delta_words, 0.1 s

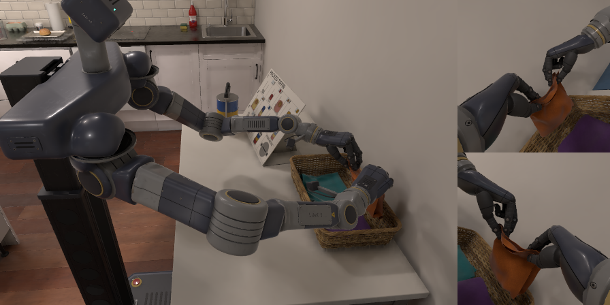R 412 561 688, 57 64 52, 47 -77 43, 0, tips 15 39 126, 25 52 126, 6 52 126, -10 43 56, -22 42 51. L 384 560 775, 59 71 -39, -59 70 39, 0, tips 16 -35 126, 26 -49 125, 9 -51 127, -10 -43 56, -22 -42 51. Base. Camera 1604, 0 55 83, 100 0 0

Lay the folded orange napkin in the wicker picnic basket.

R right 12 down 15 tipaway 0t502525490i496488495m499488494r500500500l501499501 L right 8 down 14 away 2 tipleft 1t502472489i495510496m496514492r500500500l500500500 B500500500
